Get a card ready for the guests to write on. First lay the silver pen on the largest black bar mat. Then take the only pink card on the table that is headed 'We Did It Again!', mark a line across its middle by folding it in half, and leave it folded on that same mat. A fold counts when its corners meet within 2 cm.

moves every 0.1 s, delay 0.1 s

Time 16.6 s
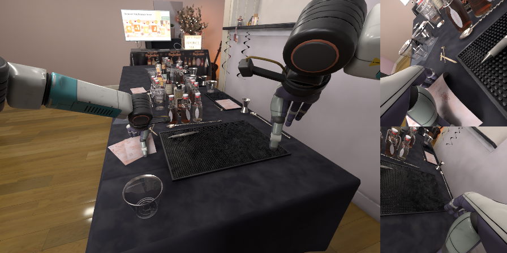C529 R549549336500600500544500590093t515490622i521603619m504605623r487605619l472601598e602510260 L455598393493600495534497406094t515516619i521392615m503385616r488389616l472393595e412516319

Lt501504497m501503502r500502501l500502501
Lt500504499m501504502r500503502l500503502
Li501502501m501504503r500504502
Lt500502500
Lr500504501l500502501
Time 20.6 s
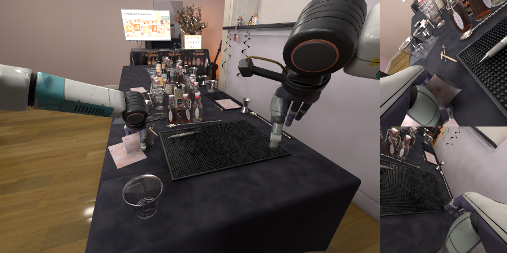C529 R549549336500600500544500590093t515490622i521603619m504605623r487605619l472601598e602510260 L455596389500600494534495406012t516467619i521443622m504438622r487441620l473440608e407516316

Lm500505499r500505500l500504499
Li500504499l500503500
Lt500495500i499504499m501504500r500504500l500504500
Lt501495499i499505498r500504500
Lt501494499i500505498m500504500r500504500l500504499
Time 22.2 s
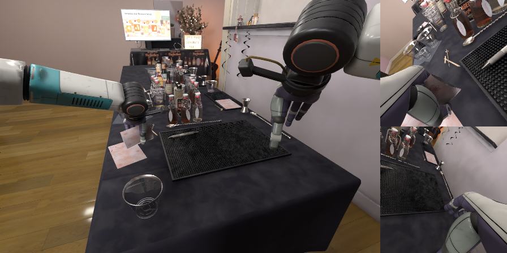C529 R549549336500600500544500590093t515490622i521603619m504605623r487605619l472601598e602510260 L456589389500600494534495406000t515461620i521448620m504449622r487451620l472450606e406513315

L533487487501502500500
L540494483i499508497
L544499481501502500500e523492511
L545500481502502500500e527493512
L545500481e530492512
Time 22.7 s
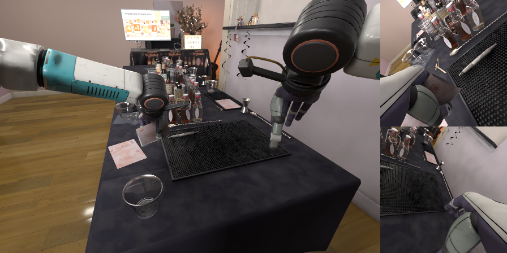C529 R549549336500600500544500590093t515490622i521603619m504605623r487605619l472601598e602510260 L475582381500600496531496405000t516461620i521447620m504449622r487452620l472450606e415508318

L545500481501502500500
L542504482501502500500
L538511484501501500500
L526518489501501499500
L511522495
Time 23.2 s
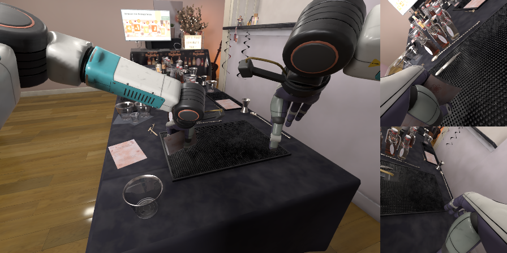C529 R549549336500600500545500590093t515490622i521603619m504605623r487605619l472601598e602510260 L498585371499600499529499404000t516461620i521447620m504449622r487452620l472450606e433504325

L501519498500500500500
L499513500
L500507500
hold
hold
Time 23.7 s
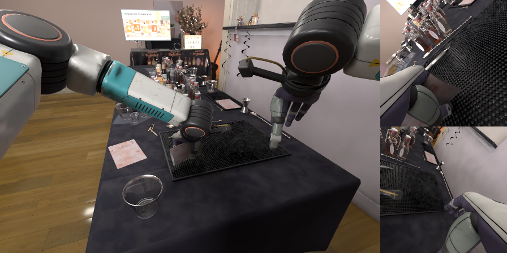C529 R549549336500600500545500590093t515490622i521603619m504605623r487605619l472601598e602510260 L501594370500600499529499404000t516461620i521447620m504449622r487452620l472450606e437508327

hold
Lt500502502i500498501m500492502r499491502l496491502
Lt497534506i501470503m499461503r496459502l490466500
Lt498565494i501443494m499434491r497430489l493441486
Lt501569484i500429477m500429480r500431480l498439472
Lt501554475m501455479r503455478l505459472
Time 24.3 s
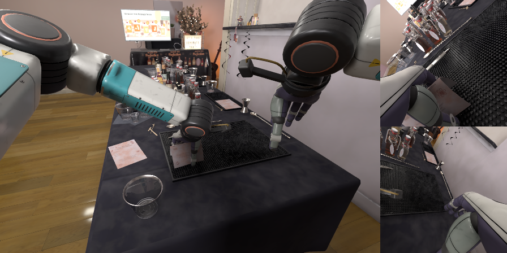C529 R550549336500600500545500590093t515490622i521603619m504605623r487605619l472601598e602510260 L501594370500600499529499404085t514503625i522406622m503400622r483399619l463406602e437508327

Lt500522485m501481487r504481486l503481481
Lt501508492i500494493m500494494r503493493l503494492
Ll501497496
hold
L500496500
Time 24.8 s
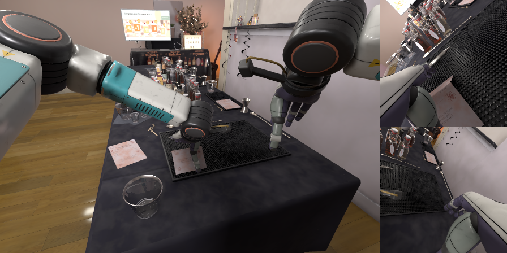C529 R550549336500600500545500590093t515490622i521603619m504605623r487605619l472601598e602510260 L501594370500600499529499404094t515537605i521370599m504368603r488368600l468376577e437508327

L500492500499500499500
L499491500i500499499
L499492500
L500495499
hold
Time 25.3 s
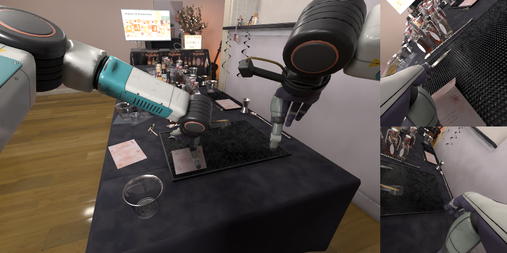C529 R549549336500600500544500590093t515490622i521603619m504605623r487605619l472601598e602510260 L501591370501600498528498404094t515537605i521369599m504368603r488368599l468376576e436507326

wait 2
Lt500500501i500502502
Lt500495506i500506507m500505505r500502502l501501501
Lt502486513i500514514m500512511r500508508l501504506
Lt500480515i500521517m500520516r500518515l502511514
Lt500480510i500521513m500520514r499519515l502514516
Lt501487505i500511506r499516511l502515514
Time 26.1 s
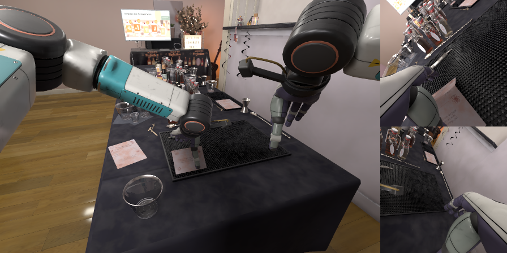C529 R549549336500600500544500590093t515490622i521603619m504605623r487605619l472601598e602510260 L501591370501600498528498404094t516525617i521382612m504379613r488376607l469380582e436506326

Lt499493502i500507503m500507504r500508505
Lt501497501m500505502r500506503l501506504
Lt499497500m500505502r500505502l501505503
L499498500t500495499i500504501m500507501r500508501l501506504
L497497499t499492499i500507502m500509500r500510501l501507504
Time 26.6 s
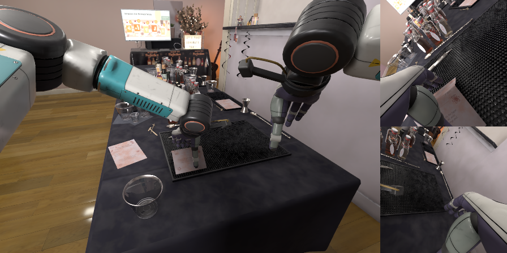C529 R549549336500600500544500590093t515490622i521603619m504605623r487605619l472601598e602510260 L501591370501600498528498404094t516511623i521396619m504395622r487393619l471396597e436506326

L495496498500501500500t500490500i500509503m500510500r500511500l501508504
L495496498t500490500i500508502m500511500r500511500l500507503
L496497499t500489500i500506501m500511500r500510500l500506503
Lt500489500i500507501m500511500r500510500l500504502
Lt500490500i500508501m500511500r500511500l500504502
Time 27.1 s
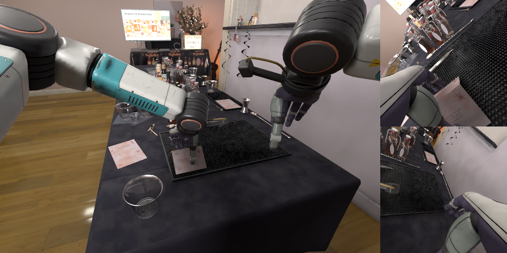C529 R549549336500600500544500590093t515490622i521603619m504605623r487605619l472601598e602510260 L499589369501600498528498404074t515497622i521407622m504410623r487409620l472407603e434506325

Lt500493500i500510501m500511500r500511500l500506502
Lt500494500i500509501m500505500r500504500l500508502
Lt500495500i500507500m500504500r500504500l501510503
Lt500494500
L500499500t499500500m500504500r500504500l500499500
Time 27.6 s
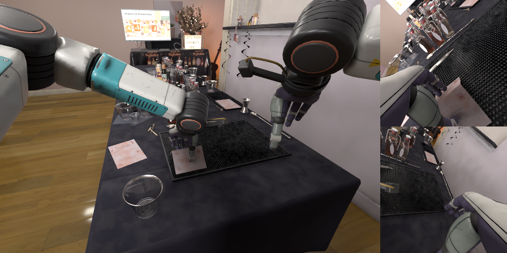C529 R549549336500600500544500590093t515490622i521603619m504605623r487605619l472601598e602510260 L499589369501600498528498404050t515485622i521420623m504422623r487421620l472417606e433506325

L500498500t500499500i500504500m500506500r500506500l499500500
L500496500t500498500i500505500l500503501
L500495500t500496500i500505500m500506500r500506500l500504501
L500495499t500495499i500505500m500506499r500506500l501503501
L500495499t500494499i500504500m500506499r500506500l500505501
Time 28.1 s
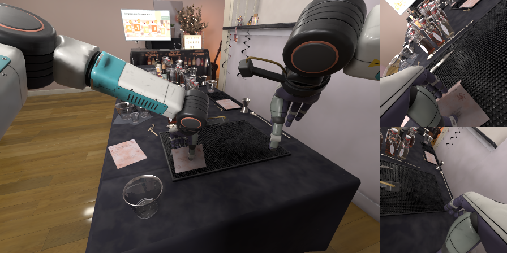C529 R549549336500600500544500590093t515490622i521603619m504605623r487605619l472601598e602510260 L499588370501600498528498404042t515483623i521426623m504427623r487428620l472422607e433505325

L500496500t500494499i500504500m500506499r500506500
L499496500i500505500m500505500r500506500l500505500
L499496500t499496500m500505500r500506500l500504500
L500497499t499496500i500505500m500505500r500506500l500504500
Lt499495500i500505500m500505500r500506500l500506500
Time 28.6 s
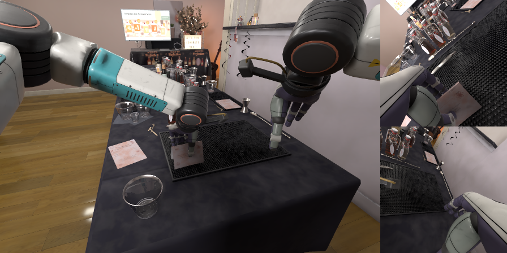C529 R549549336500600500544500590093t515490622i521603619m504605623r487605619l472601598e602510260 L499586370501600498528498404029t516478622i521433623m504435623r487438620l472428608e433504324

L500498500t500495500i500505499m500505500l500506500
L500498500t500495500i500505499m500505500l500505500
Lt500494500i500504499m500505500l500505500
Lt500494500i500502500l500505500
Lt499494500l500505500
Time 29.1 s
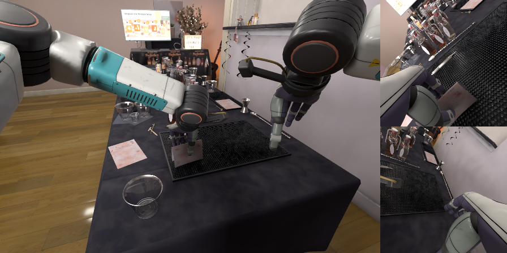C529 R549549336500600500544500590093t515490622i521603619m504605623r487605619l472601598e602510260 L499585370501600498528498404018t516472622i521439622m504442623r487443620l472436608e433504324

Lt499493500
Lt499493500i500502500
Lt500493499i500504499
L500499500499500499500t500494498m500504499r500504500l501504499
L499498501496500499500t501490496i500506499m500506499r500506500l500506499
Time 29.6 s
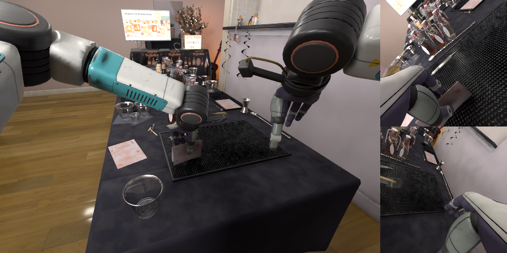C529 R549549336500600500544500590093t515490622i521603619m504605623r487605619l472601598e602510260 L499585370501600498528498404008t515464623i521441622m504443623r487443620l472441608e433504324

L499498502493500498500t501487494i499507498m500506498
L499498503490500497500
L498499504487500496500t501492497r500502499l500502500e494508501
L498499504485500495500t501494498i500503499e495510502
L499499504484500495500t501496499i500502499m501503499e499509503
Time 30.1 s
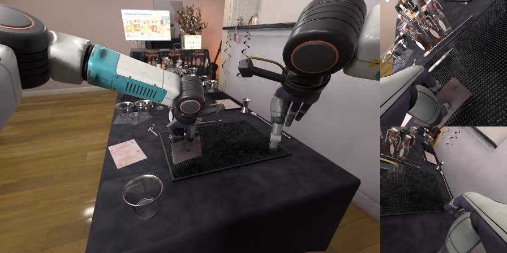C529 R549549336500600500544500590093t515490622i521603619m504605623r487605619l472601598e602510260 L499585370505598483527482405000t515459620i520445621m503447623r487449620l472447607e431505324

L499499504484500496500m501502499r500501500e501508503
L498501504485500496500
L498503504485500495500t501492497i500505499m500504499
L499502504484500495500t501490496i500506498m500505498
L499502504484500495500
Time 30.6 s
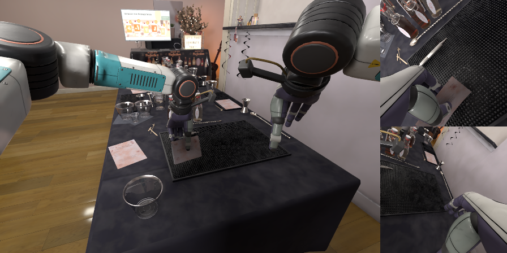C529 R550550336500600500544500590093t515490622i521603619m504605623r487605619l472601598e602510260 L498585372513588454524452416000t515459621i521443621m504447623r487450619l472448607e431511326

L499503503486500496500t501492497i500505499m500504498
L499503502488500496500t501491497
L499502502491500497500t501490496i500506498
L499502501495500499500t501492497i500505498r500501500l501501500
L500501500498500500500t500495498i500504499m501503499
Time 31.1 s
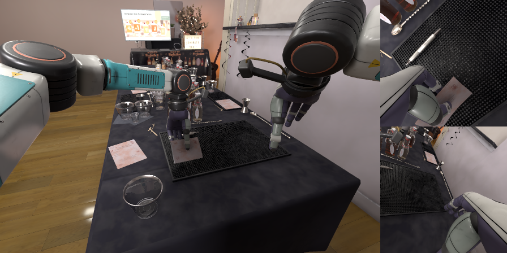C529 R550549336500600500544500590093t515490622i521603619m504605623r487605619l472601598e602510260 L498586373519572434520431430000t515459621i521444621m504447623r487450619l472448607e436517329

L500500500499500500500t500496499i499503499
L500499500t501492497i499506498m501505498l500501500
Lt500493498i499505499m500504499
Lt500496499i500503499m500503499
Lt500498499i500502499m500502499l500499500
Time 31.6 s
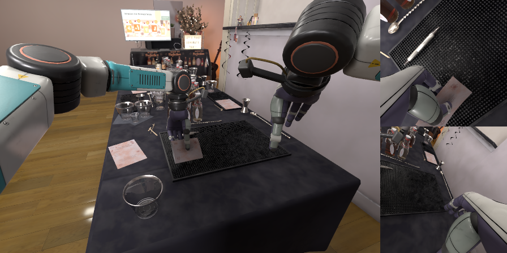C529 R550549336500600500544500590093t515490622i521603619m504605623r487605619l472601598e602510260 L498586373520571432520429432000t516459621i521444621m504447623r487451620l472449606e437518329

L499500501t499506500i500494501m500493500r500492501l498492502
Lt499520502i500481502m500481501r499478502l497478502
L499501501t499528501i500476502m500469501r499469500l499470500
L499501502t500526500i500483500m500478499r500476500
L499501502t500514499i500488499r502489498l502488498
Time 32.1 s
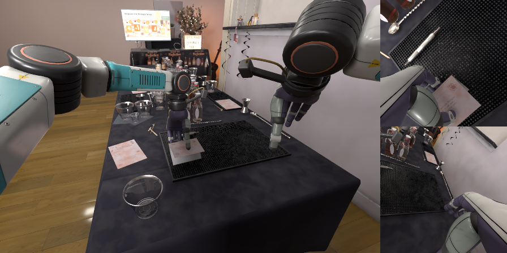C529 R550549336500600500544500590093t515490622i521603619m504605623r487605619l472601598e602510260 L498587374520571432520429432042t515480623i521424624m504424625r486426621l470425608e437518329

L499500502m500495498r501493499l502493498
L499500502i500496500
Lm500498500
L500501501t500499500
L500501502
